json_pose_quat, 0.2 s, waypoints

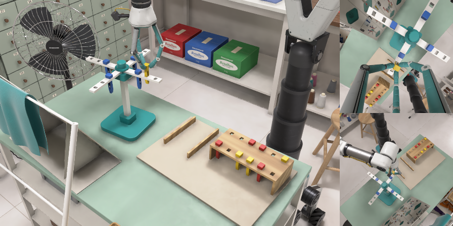R 590 -245 298, 0 0 -100, -96 -27 0, 16, tips 0 -13 199, 13 7 199, -13 7 199. Base. Camera 1234 598 907, -52 -60 -61, -74 67 -2
{"arm": {"position": [0.590, -0.245, 0.298], "rotation": [0.002, -0.796, 0.605, 0.001], "gripper": 0.016, "thumb": [0.000, -0.013, 0.199], "index": [0.013, 0.007, 0.199], "middle": [-0.013, 0.007, 0.199]}, "base": [0.000, 0.000, 0.000]}

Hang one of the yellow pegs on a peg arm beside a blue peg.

{"arm": {"position": [0.591, -0.245, 0.266], "gripper": 0.001, "thumb": [0.000, -0.008, 0.196], "index": [0.001, 0.002, 0.195], "middle": [-0.001, 0.002, 0.195]}}
